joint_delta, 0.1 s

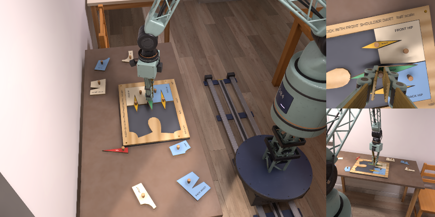R joints 9 49 106 1 24 9, 785 -120 78, 1 0 -100, -32 -95 -1, 12. Torso joints 226. Camera 879 925 1123, -10 -67 -74, -99 15 0

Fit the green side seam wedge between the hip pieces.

R500512496499498510495
